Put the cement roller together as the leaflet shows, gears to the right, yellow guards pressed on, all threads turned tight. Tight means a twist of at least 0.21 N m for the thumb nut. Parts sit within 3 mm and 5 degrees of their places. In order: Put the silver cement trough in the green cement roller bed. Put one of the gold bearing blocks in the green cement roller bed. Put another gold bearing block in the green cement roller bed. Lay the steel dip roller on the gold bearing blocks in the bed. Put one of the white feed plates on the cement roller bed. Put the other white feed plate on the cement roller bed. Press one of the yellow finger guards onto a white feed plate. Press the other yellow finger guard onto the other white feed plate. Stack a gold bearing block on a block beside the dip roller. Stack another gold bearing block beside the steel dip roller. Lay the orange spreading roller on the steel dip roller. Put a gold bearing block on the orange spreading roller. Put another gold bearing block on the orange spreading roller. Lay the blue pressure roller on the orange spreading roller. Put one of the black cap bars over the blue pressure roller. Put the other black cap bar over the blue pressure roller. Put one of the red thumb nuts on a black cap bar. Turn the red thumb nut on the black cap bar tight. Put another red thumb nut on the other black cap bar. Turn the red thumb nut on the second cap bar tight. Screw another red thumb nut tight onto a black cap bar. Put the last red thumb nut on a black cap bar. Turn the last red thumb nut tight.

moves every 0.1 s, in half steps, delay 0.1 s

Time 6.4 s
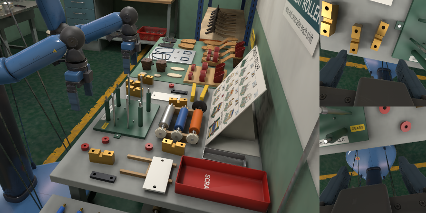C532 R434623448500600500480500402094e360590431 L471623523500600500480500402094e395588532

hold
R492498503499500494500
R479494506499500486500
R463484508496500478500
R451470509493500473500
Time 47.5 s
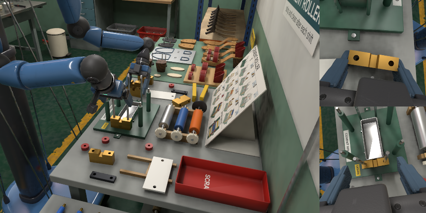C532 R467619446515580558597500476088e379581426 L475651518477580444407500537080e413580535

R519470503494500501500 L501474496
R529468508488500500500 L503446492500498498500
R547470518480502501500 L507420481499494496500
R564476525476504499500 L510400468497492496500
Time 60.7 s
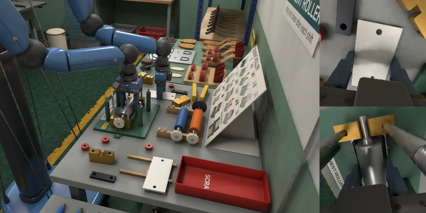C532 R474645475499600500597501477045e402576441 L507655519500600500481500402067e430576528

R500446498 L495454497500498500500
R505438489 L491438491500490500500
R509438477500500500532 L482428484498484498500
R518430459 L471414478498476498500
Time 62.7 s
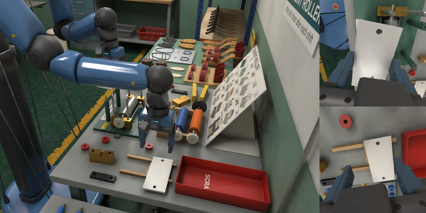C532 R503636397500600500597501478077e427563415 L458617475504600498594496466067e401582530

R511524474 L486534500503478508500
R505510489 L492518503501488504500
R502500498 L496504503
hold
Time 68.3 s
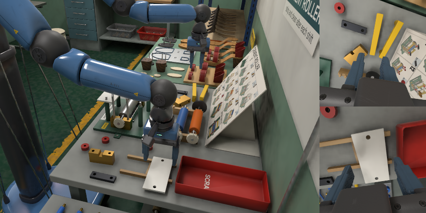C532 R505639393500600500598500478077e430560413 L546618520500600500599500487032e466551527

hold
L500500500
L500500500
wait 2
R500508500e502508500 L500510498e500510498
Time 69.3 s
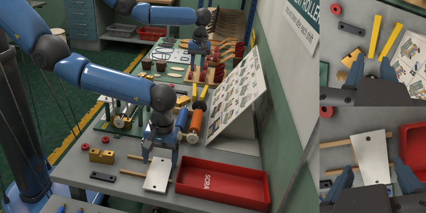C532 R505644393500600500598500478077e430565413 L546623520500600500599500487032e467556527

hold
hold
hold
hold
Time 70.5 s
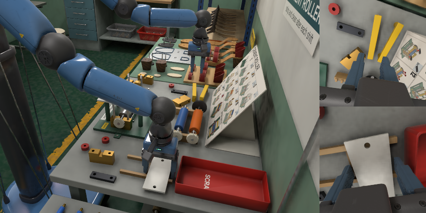C532 R505653394500600500597500478072e434562412 L546623520500600500599500487032e467556527

hold
R500498500
R500486500
R498474502
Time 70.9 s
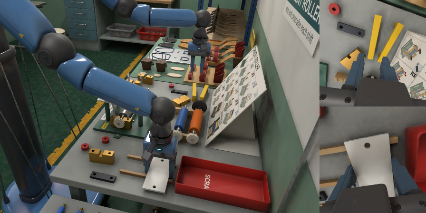C532 R505652394500600500597500478067e433562412 L546623520500600500599500487032e467556527

R497470508
R497468521
R494458543
R487450566
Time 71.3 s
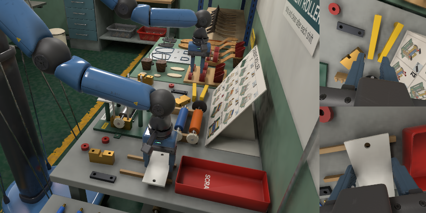C532 R504645397500600500597500478067e427568416 L546623520500600500599500487032e467556527

R484446585
R482444600500500502500
R483446607
R483448609
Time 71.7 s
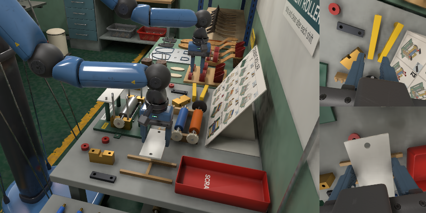C532 R500633417500600500597500478067e420574425 L546623520500600500599500487032e467556527

R481452612
R481458612
R484468615
R482480618
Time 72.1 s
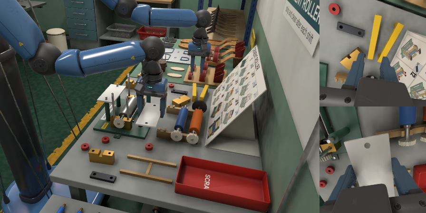C532 R496623441500600500597500478067e417575434 L546623520500600500599500487032e467556527

R481492612500502500500
R482502600
R482506575502502500500
R485506551502502500500
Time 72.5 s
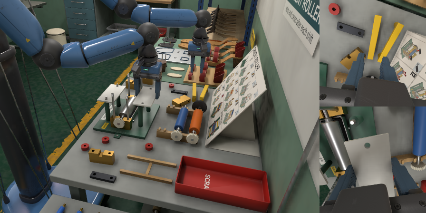C532 R491622465500600499597500477067e416575442 L546623520500600500599500487032e467556527

R491504525
hold
hold
hold
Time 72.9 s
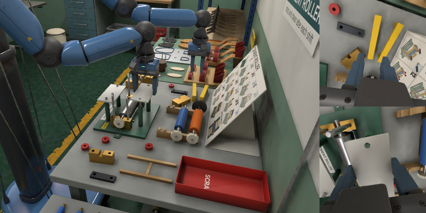C532 R490623469500600500597500476067e415575443 L546623520500600500599500487032e467556527

hold
R500502500
R500508502
R500510502
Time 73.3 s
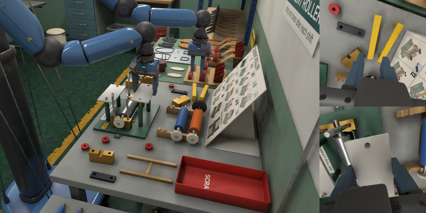C532 R490624470500600500597500476067e415575443 L546623520500600500599500487032e467556527

R500508500
R500508500
R500510500
R498510500
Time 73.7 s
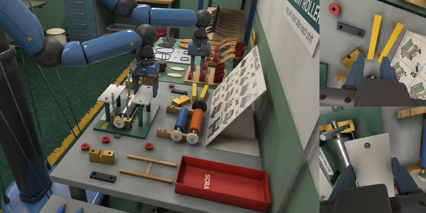C532 R490626470500600500597500476067e415575443 L546623520500600500599500487032e467556527

R498510500
R500510500
R500510500
R500508500
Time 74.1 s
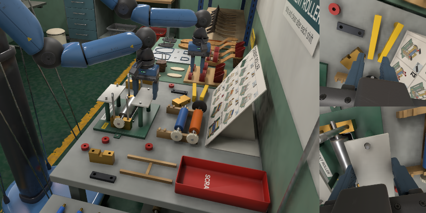C532 R490629470500600500597500476067e415575443 L546623520500600500599500487032e467556527

R498508500
hold
hold
R500502500500500500510
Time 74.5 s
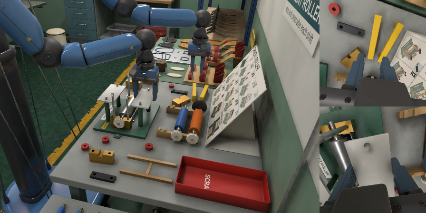C532 R490630470500600500597500476067e415575443 L546623520500600500599500487032e467556527

R500502500500500500508
hold
hold
R500498500
R498482498
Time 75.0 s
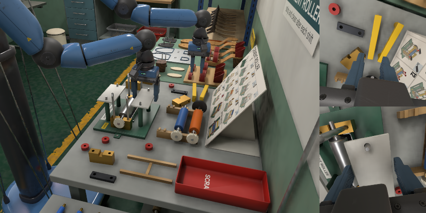C532 R490630470500600500597500476075e415575443 L546623520500600500599500487032e467556527

R495468497500500500517
R491466493500500498500
R484468488499502496500
R471464478499502492500
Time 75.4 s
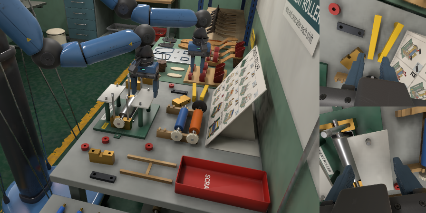C532 R489624469501600500597499476079e413576442 L546623520500600500599500487032e467556527

R457456468499500490500
R441452454498500488500
R429452443496502484500
R424460434496502482500
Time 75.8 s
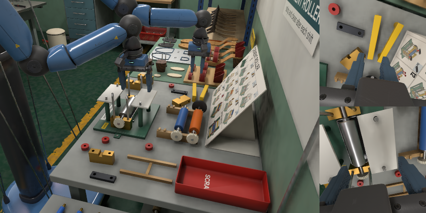C532 R480615462509600499596492475092e403581438 L546623520500600500599500487032e467556527

R421466426496500484500
R418472423496498486500
R420476420494500489500
R425478424493500491500
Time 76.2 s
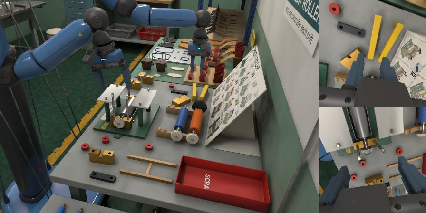C532 R461607444522597497594478475092e376587428 L546623520500600500599500487032e467556527

R432480433493500491500
R448486449495500493500
R465490465
R483494482
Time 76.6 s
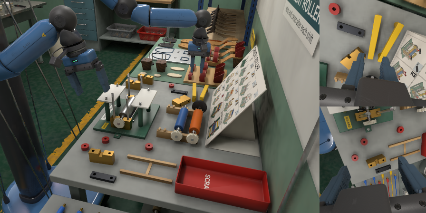C532 R448603430528596493593471476092e361586426 L546623520500600500599500487032e467556527

R495498497498500500500
hold
R502500500
R500502498
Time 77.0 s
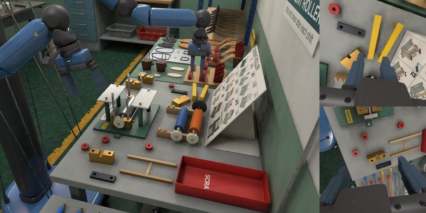C532 R446602429528596493593471477092e361586426 L546623520500600500599500487032e467556527

R498510500e500510500 L500508500e500510500
R500524500e500526500 L500524500e500526500
R500538500e498538500 L500540500e500536500
R502548500e494540499 L500548500e502538500
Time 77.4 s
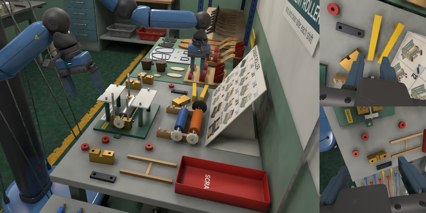C532 R446605429528596492593471476092e361589426 L546626520500600500599500487032e467558527

R502548500e494538499 L500548500e502538500
R500540500e498538500 L500540500e500538500
R498536500e500540500 L500534500e500538500
R498530500e504540499 L500530500e500540500
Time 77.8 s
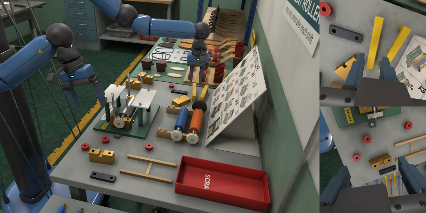C532 R447616429528596492593471476092e360597426 L546636520500600500599500487032e467567527

R498518500e508534501 L498518500e498536500
L498506500
hold
R500500500
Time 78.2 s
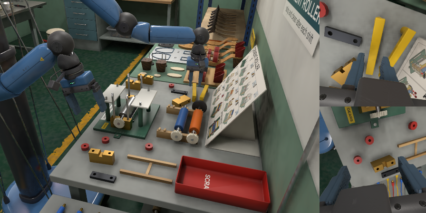C532 R447620429528596492593471476092e361604426 L546641520500600500599500487032e467573527

hold
hold
L502524498500498500500
L504548497
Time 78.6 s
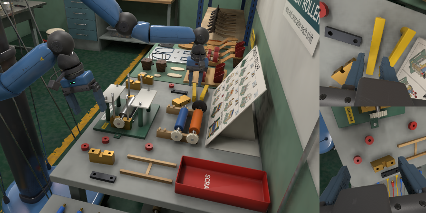C532 R447620429528596492593471476092e361604426 L546641520500600500599500487032e468572527

L502548500
L500536500
L498520500
hold
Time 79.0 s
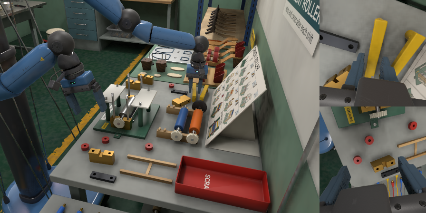C532 R447620429528596492593471476092e361604426 L546651520500600500599500488032e470569526

hold
L500500500500500500475
L500500500
hold
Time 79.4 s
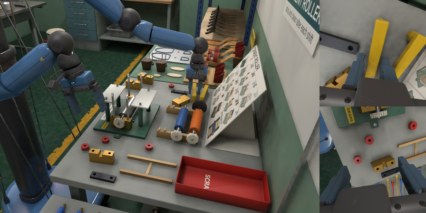C532 R447620429528596492593471476092e361604426 L546651520500600500599500488032e470569526

hold
hold
hold
hold
hold
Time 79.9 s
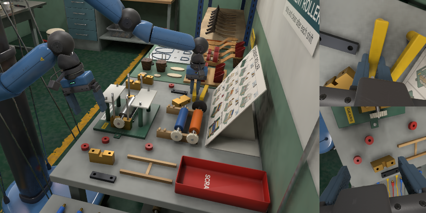C532 R447620429528596492593471476092e361604426 L546651520500600500599500488017e470569526

R500496500 L500496500
R500484500e500486500 L500484500e500486500
R500468500e498468500 L500468500e500468500
R498456500e500458500 L500452500e498462500
R498448500e506460501 L498446500e494466499
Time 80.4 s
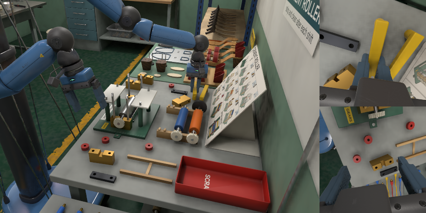C532 R447615429528596492593471476092e361598426 L547646520500600500599500488017e470564526

R498452500e504460499 L498452500e496464501
R500460500e498460500 L498460500e500460500
R500462500e498460500 L500462500e500458500
R500460500e500460500 L500460500e500460500
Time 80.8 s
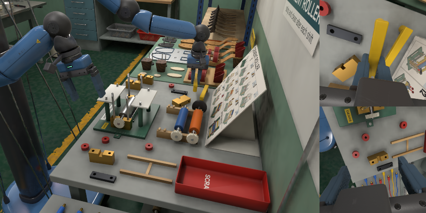C532 R447605429528596492593471476092e362589426 L546636520500600500599500488017e469555526

R500462500e498460500 L500462500e500460500
R500472500e492460499 L498470500e504454499
R498486500e490472499 Le506468499
L500496500
